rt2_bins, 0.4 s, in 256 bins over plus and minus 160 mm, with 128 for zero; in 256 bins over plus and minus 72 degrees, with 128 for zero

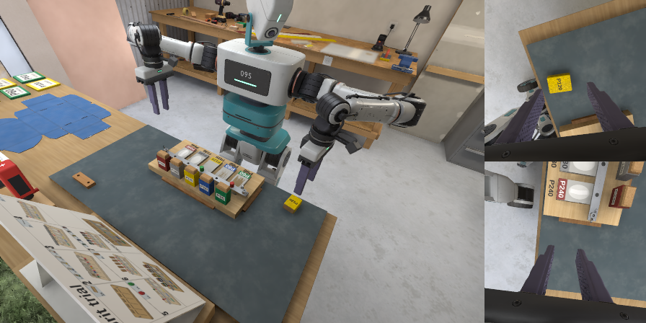R 371 -241 1051, 0 1 -100, 100 -1 0, 37. L 373 368 1006, 0 0 -100, 99 -14 0, 72. Base. Camera 923 427 1512, -67 -35 -65, -52 85 8

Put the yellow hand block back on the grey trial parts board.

1 128 128 128 128 128 128 182 128 128 128 128 128 128 112 128 128 128
